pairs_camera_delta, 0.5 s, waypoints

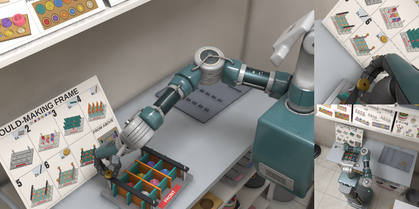R -151 215 1264, 2 79 61, -90 -26 36, 19, tips 15 30 124, 24 65 125, 6 63 124, -10 42 57, -22 42 51. Base. Camera 1034, -1 -79 -61

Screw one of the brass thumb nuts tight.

position x=-1 y=+0 z=-1 rotation rx=+0.4 ry=+4.1 rz=+3.0 grip=+6 thumb thumb_x=-1 thumb_y=-2 thumb_z=+0 index index_x=+0 index_y=+4 index_z=+0 middle middle_x=+0 middle_y=+4 middle_z=+1 ring ring_x=+0 ring_y=-1 ring_z=+1 little little_x=+1 little_y=+0 little_z=+0 | base forward=+0 left=+0 turn_left=+0.0
